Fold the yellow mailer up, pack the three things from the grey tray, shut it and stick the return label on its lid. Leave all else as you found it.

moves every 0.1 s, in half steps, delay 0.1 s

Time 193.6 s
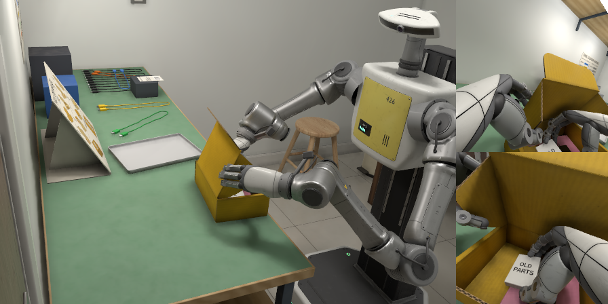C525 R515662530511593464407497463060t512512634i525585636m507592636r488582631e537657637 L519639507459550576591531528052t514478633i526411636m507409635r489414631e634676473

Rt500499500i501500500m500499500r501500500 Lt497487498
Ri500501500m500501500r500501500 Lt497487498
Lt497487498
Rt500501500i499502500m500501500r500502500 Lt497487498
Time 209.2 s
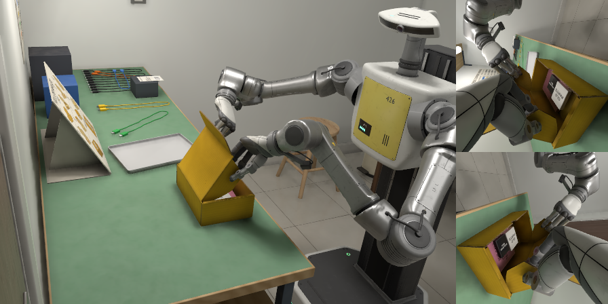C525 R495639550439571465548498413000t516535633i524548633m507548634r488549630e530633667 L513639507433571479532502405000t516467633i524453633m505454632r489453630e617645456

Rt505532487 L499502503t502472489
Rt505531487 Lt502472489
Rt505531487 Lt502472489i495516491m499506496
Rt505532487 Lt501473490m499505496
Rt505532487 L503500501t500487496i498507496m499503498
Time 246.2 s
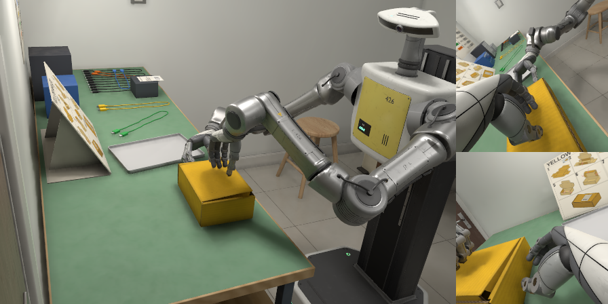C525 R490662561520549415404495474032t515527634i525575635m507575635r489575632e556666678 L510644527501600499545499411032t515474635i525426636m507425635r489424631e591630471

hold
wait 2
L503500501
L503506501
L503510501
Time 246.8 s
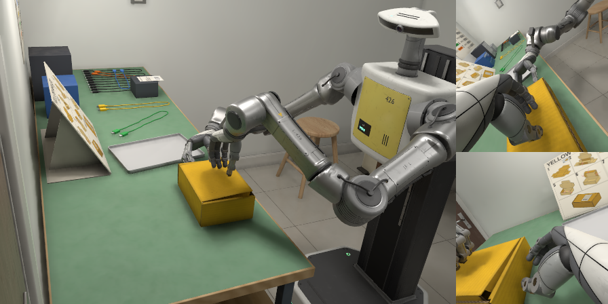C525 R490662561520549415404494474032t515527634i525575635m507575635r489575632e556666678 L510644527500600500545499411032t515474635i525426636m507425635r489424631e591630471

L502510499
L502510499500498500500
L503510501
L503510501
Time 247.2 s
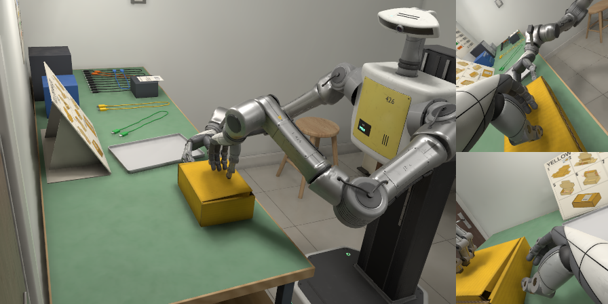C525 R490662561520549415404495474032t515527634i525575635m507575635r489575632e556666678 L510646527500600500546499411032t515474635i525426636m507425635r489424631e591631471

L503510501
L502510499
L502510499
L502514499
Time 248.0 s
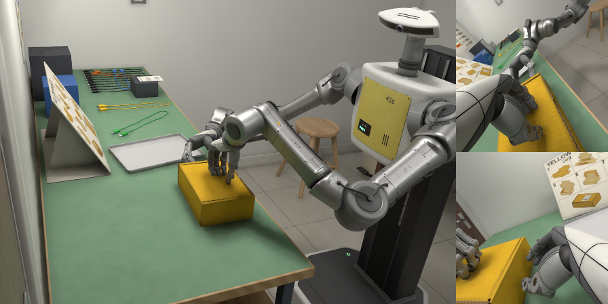C525 R490662561520549415404494474032t515527634i525575635m507575635r489575632e556666678 L510651527500600500546499411032t515474635i525426636m507426635r489424631e592634471

hold
hold
Re489484508
Re473452528
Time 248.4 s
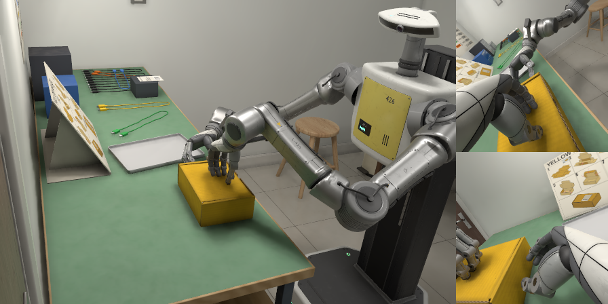C525 R490662561520549415404494474032t515527634i525575635m507575635r489575632e556666678 L510651527500600500546500411032t515473634i525425635m507425635r489424631e592634471

Re462428541 Li500501500
Re460420537
R502498499e465424530
Re469430522 Lt500500499
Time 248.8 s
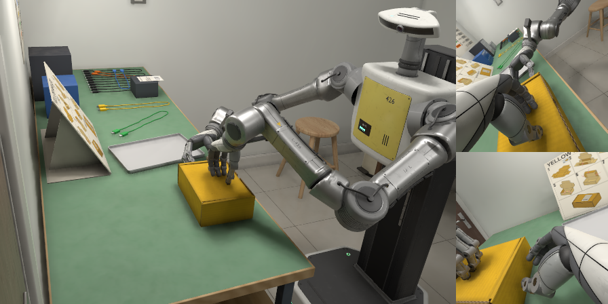C525 R490662560520549415404494474032t515527634i525575635m507575635r489575632e550654685 L510651527500600499546500411032t515473634i525425636m507425635r489424631e592634471

Re471438515
hold
hold
Lt500500501m500499501
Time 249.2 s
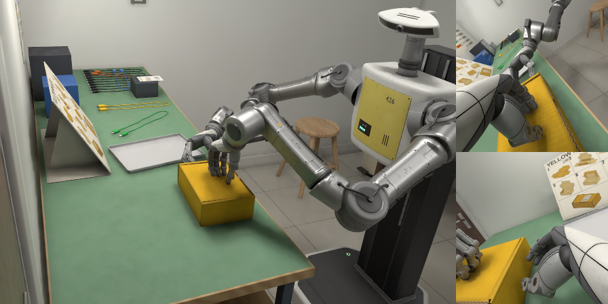C525 R490662560520549415404494474032t515527634i525575635m507575635r489575632e546643688 L510651527500600500546500411032t515473633i525426635m507426635r489424631e592634471

R502498499
Li501500500
R502482499t500502500i500498500m500497500r500497500 L502494496
R503438501t500505499m500499499 L503458493m500499501
R501404509504502502500t500500501i500499500m500499500r500499500e477426516 L499428481
R499398530511504509500t500499500r500499500e482404530 L496422456i499500500
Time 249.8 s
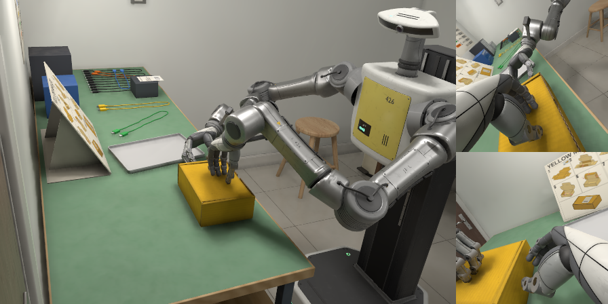C525 R490657560520549415404495474029t515528634i525573635m507573635r489573632e544640689 L510648526501600500546499411032t515473634i526426635m507425636r489424631e592632471

R495416549518506519500t500508498i500495499m500497500 L490436434m500501500
R492446566523506523500t500501500i500499500m500499500 L487450419m500501499
R491472575525508526500t500503500i500499500 L485456415
R489486578527508528500t499497501 L486460413
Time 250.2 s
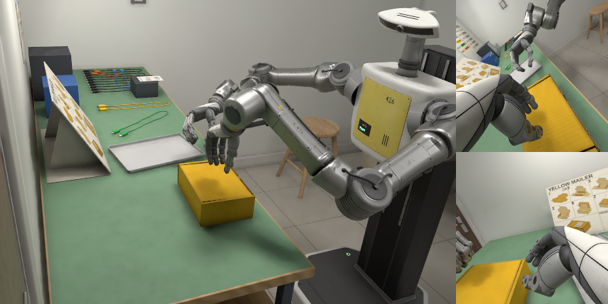C525 R489640570511560421404487477022t516533633i525570635m507572635r489572631e544622697 L508635514500600500546500411032t515473634i525426635m507425636r489424631e591622467

R490492577527508528500m500500501 L489468428
R490492577528508527500m500499500 L496480459
R492492576529508528500m500499500 L501494487
R491494575528508527500e533460533
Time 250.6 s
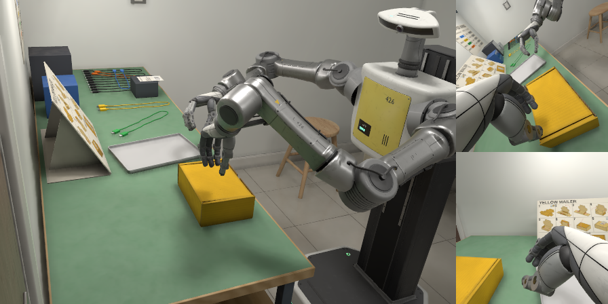C525 R485639587493575434406472479025t515530634i525571635m507572636r489572631e551612707 L505629500501600500546500411032t515473634i525426635m507425635r489424631e591616465

R491494575527508528500e533464530
R489494576527510528500e529464528
R489496576528510527500e531468527
R489494576528508527500
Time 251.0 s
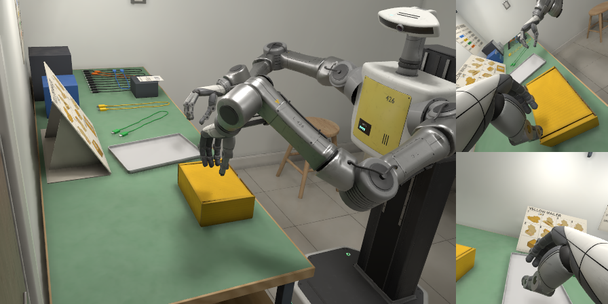C525 R482638604473583450412458478025t515530634i525571635m507572635r489572631e558604714 L505629500501600500546499411032t515473634i525426635m507425635r489424631e591616465

R492494576527508528500
R490496577527510528500
R489496576528510527500
R489496576528508527500
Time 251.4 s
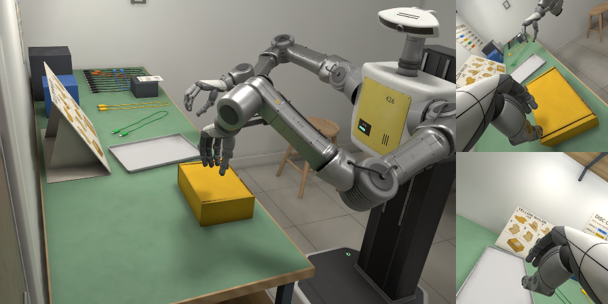C525 R478637621454583469420446474025t515530634i525571635m507572635r489572631e566597719 L505629500501600500546499411032t515473634i525426635m507425635r489424631e591615465

R493498563523508523500
R498498536512504514500
hold
hold
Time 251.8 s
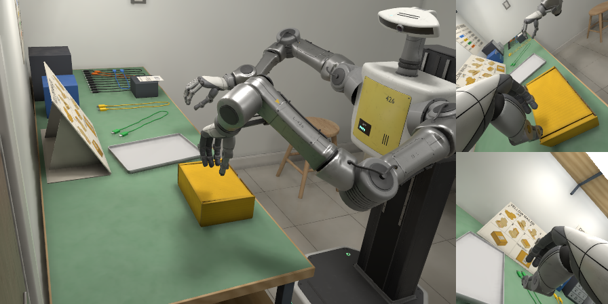C525 R476637634440578484428438469025t515530634i525571635m507572635r489572631e571592721 L505629500501600500546499411032t515473634i525426635m507425635r489424631e591615465

hold
B500499500
B499495500
B498488500
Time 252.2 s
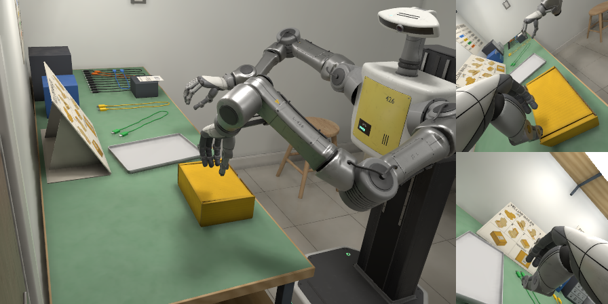C525 R476637634440578485428438469025t515530634i525571635m507572635r489572631e571592722 L505629500501600500546499411032t515473634i525426635m507425635r489424631e591615465

B497479500
B497471501
R501502504500500500500 B496464501
B495458500
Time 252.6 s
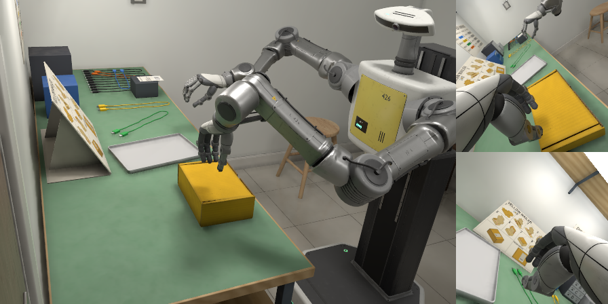C525 R474637641440578485428438468025t515530634i525571635m507572635r489572631e569592729 L503629508500600500546500411032t515473634i525426635m507425635r489424631e589615473

B494452500
B493447501
B492441501
B492436501
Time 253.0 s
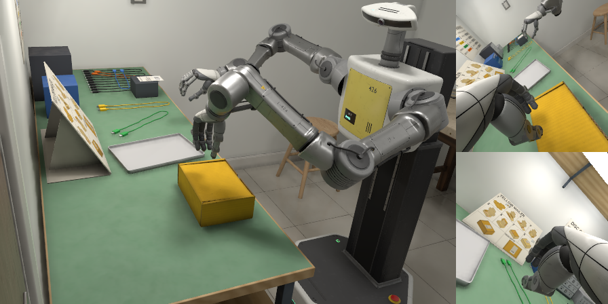C525 R468637660440578485428438468025t515530634i525571635m507572635r489572631e563592748 L497629526500600500546500411032t515473634i525426635m507425635r489424631e584615492

B491432501
L501498502 B491430501
B491428500
B490426500
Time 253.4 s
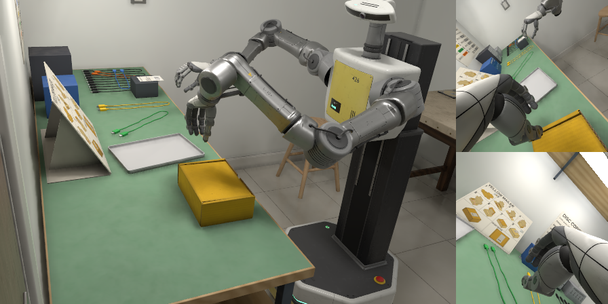C525 R460637686440578484428438468025t515530634i525571635m507572635r489572631e555592774 L490629553501600500547499412032t515473634i525426635m507425635r489424631e576615518

B490425501
B491426501
B491427501
B491430501
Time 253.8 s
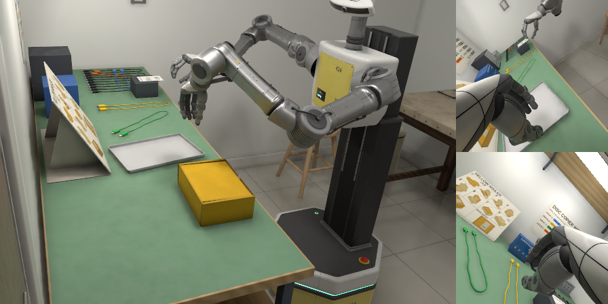C525 R451637716440578484428438468025t515530634i525571635m507572635r489572631e546592804 L481629583500600499547499412032t515473634i525426635m507425635r489424631e568615548

B491432501
B492436500
B492440500
B493445501
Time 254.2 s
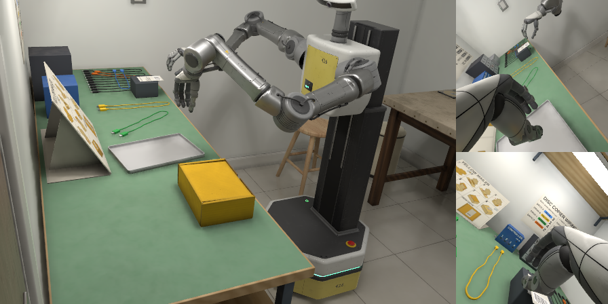C525 R443637743440578484428438468025t515530634i525571635m507572635r489572631e538592831 L473629610501600499547499412032t515473634i525426635m507425635r489424631e560615575

B494451501
B495457501
R503496498 B495464500
B496471500
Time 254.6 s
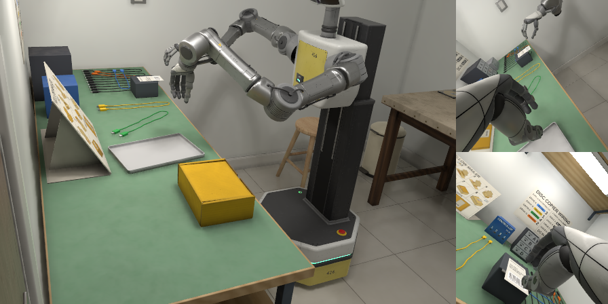C525 R437637763440578484428438468025t515530634i525571635m507572635r489572631e532592852 L467629630501600499547499412032t515473634i525426635m507425635r489424631e554615596

B497478500
B498486500
B499493500
hold
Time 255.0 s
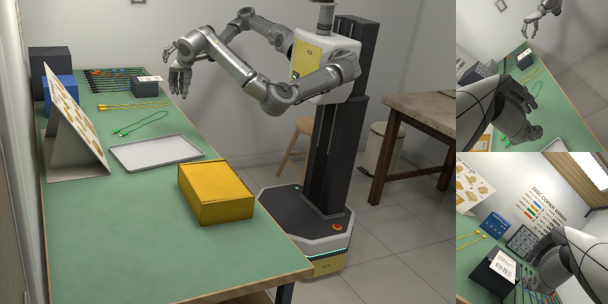C525 R434637773440578484428438468025t515530634i525571635m507572635r489572631e529592861 L465629639501600499547499412032t515473634i525426635m507425635r489424631e552615605

hold
hold
hold
R502520492495500513500
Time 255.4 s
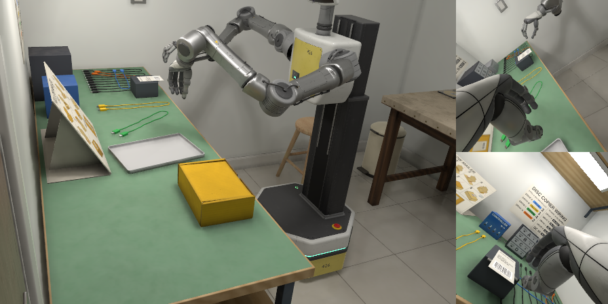C525 R434637773440578484428438468025t515530634i525571635m507572635r489572631e529592862 L465629639501600500547499412032t515473634i525426635m507425635r489424631e551615606

R502542482488500525500
R500556478486500532500
R500556478485500535500e503654486
R501556477485500535500e508650477
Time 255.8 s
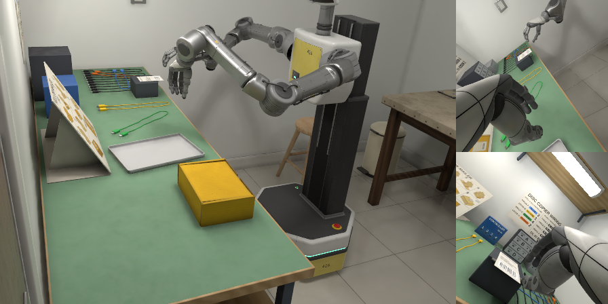C525 R433644770430568480438427472025t515530634i525571635m507571635r489572631e528610862 L465629640501600500547499412032t515473634i525426635m507425635r489424631e551615606

R498552477486500532500e510636469
R485534479489500520500
R471512479
R465498481
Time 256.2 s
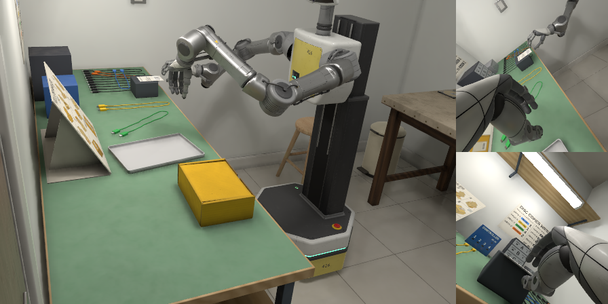C525 R431653765417550474454414479025t515530634i525571635m507571635r489572631e530635857 L465629640500600499547499412032t515473634i525426635m507425635r489424631e551615606

R467496481
R480496489
hold
hold
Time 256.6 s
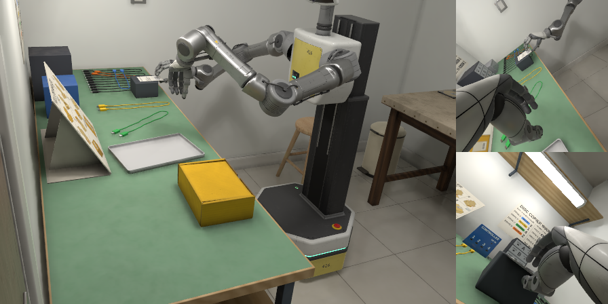C525 R424654762417550474454413480025t515530634i525571635m507571635r489572631e526639852 L465629640501600499547499412032t515473634i525426635m507425635r489424631e551615606

hold
hold
R502498499
Rt501503500i500498500m500496500r500496500
Rt501505500i500496500m500495500r500495500
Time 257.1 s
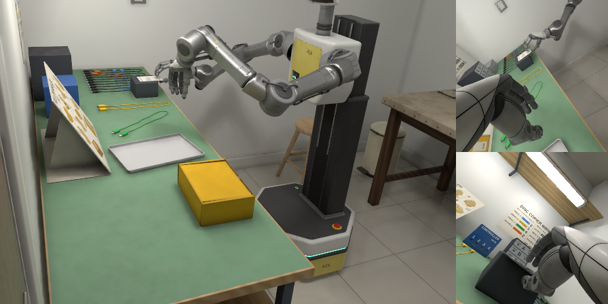C525 R424654762417550474454413480025t515530634i525571635m507571635r489572631e526639852 L465629640501600500547499412032t515473634i525426635m507425635r489424631e551615606

Rm500495500r500494500
Rt501504500i500496500m500495500r500494500
Rt501504500i500496500m500495500r500494500
Ri500496500m500495500r500494500
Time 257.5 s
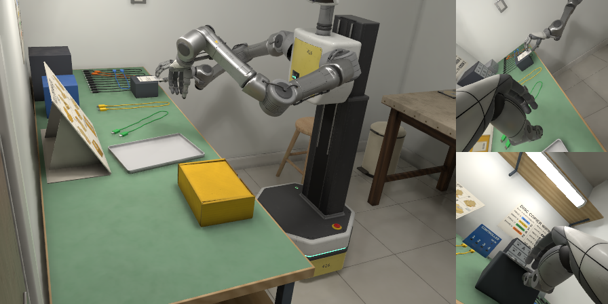C525 R424654762417550474454413480014t516535634i525567635m507565635r489565632e526639852 L465629640501600500547499412032t515473634i525426635m507425635r489424631e551615606

Rt501504500i500496500m500495500r500494500
Rt501504500i500496500m500495500r500494500
Ri500496500m500495500
Rt501504500i500495500m500495500
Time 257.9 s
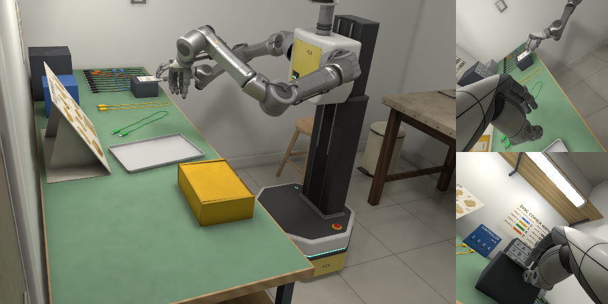C525 R424654762417550474454413480004t517540634i525562635m507559636r489557632e526639852 L465629640501600500547499412032t515473634i525426635m507425635r489424631e551615606

Rt500499500i500495500m500499499
Ri500495500m500500499
Rt500504498i500499499m500497498r500496500
Rt501511497i499498498m500496499
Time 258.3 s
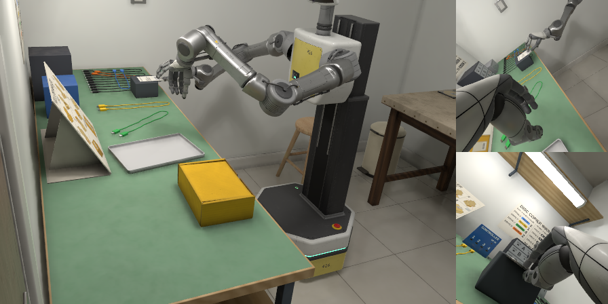C525 R424654762417550474454413480003t517539635i525558636m507558635r489556632e526639852 L465629640501600500547499412032t515473634i525426635m507425635r489424631e551615606

Rt502514496i499496498m499495499
Rt501512496i499495498m499495498r500497499
Rt501510497r500496498
Rt501510497m500494497
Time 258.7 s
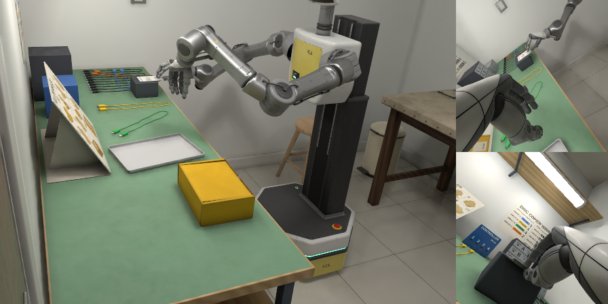C525 R424653762417549474455413480000t517542634i525558635m506557636r489554632e526639852 L465629640500600500547499412032t515473634i525426635m507425635r489424631e551615606

Rt501510497
Rt501510497
Rt500510497
R502492499t500510497
R501480497t500510497
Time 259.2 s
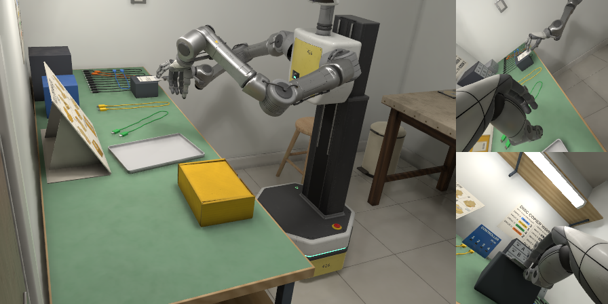C525 R424653762417549474455413480000t517542634i525557635m507557636r489554632e526639852 L465629640500600500547499412032t515473634i525426635m507425635r489424631e551615606

R499466498t500510497r500496498e488478501
R498458497t500510497i499497499e484470501 L503498498
R498454497t500509497r500499499e486474500
R497454495t500508497e487480499
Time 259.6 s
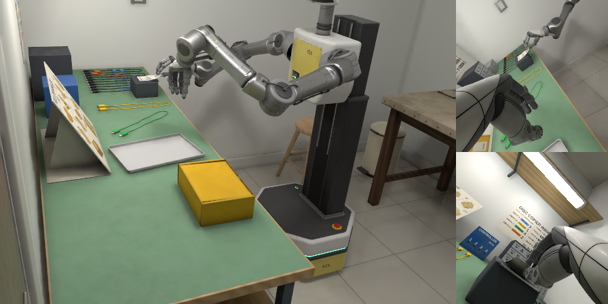C525 R424648762417550474454413480000t517544634i525557635m507556635r489550630e524635853 L465629640501600499547499412032t515473634i525426635m507425635r489424631e551615606

R498450497t500508497e487476499
R496444498t500508497i499495498e487470502
R498438497t499508497e484462501
R499436498t499508497r500501500
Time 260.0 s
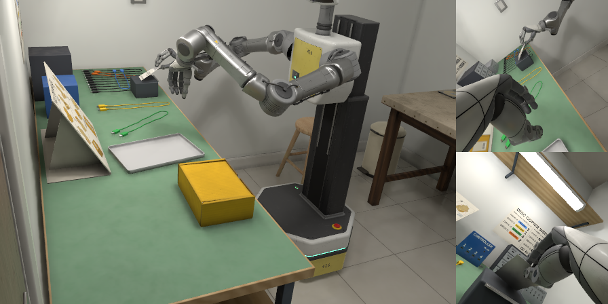C525 R423638761417550474454413480000t517544634i524557635m507555635r489551630e522629854 L465629639501600500547499412032t515473634i525426635m507425635r489424631e551615606

R501450497t499508497i500496498
R502474499t499508497
Rt499508498
Rt499508498i499496499
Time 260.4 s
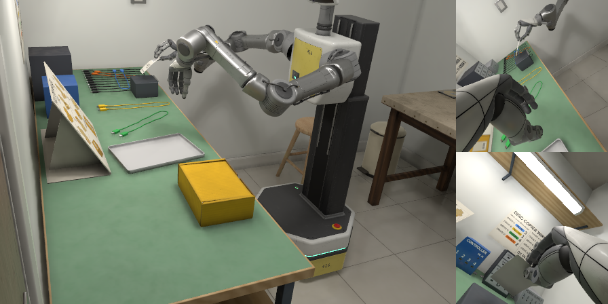C525 R422629761417550474454413480000t517544633i525557634m507555635r489552630e520622855 L465629639501600500547499412032t515473634i525426635m507425635r489424631e551615606

Rt499508497r500501500
Rt499508497 B500501500
Rt499508497m499495498 B501507500
Rt499508497 B502515500
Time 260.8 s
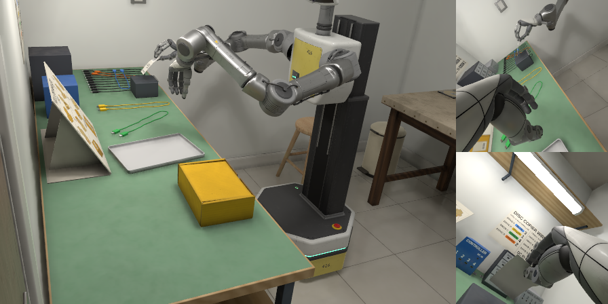C525 R422629761417550474454413480000t517544634i525557635m507555635r489552630e520622854 L465629639501600499547499412032t515473634i525426635m507425635r489424631e551615605

Rt499508497 B503523500
Rt498508497m500496498r500501500 B504530500
Rt498508497 B505537500
Rt498508497m500496498 B506544500
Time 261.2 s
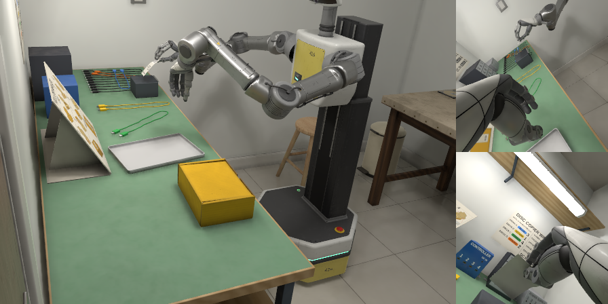C525 R424629752417550474454413480000t517543634i525557635m506555635r489553630e523622846 L467629631501600499547499412032t515473634i525426635m507425635r489424631e554615597

Rt498508497 B506550500
Rt498508498 B507556500
Rt498509498r500501500 B508562500
Rt498509498 B509566500
